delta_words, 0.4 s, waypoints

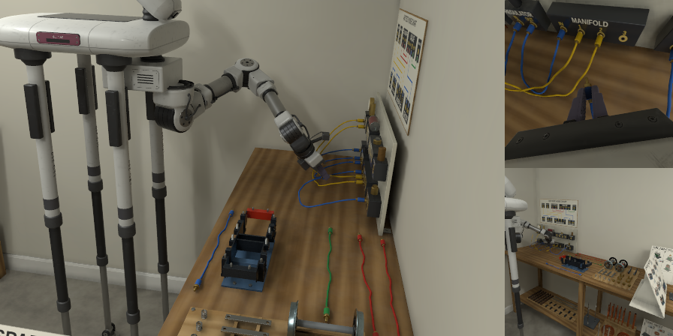R 280 635 1545, 60 77 22, 34 1 -94, 12. Base. Camera 717, 1 37 93, 100 -4 0

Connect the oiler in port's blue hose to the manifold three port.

R right 52 down 8 near 32 tipnear 1 cw 28 close 12 B500500500
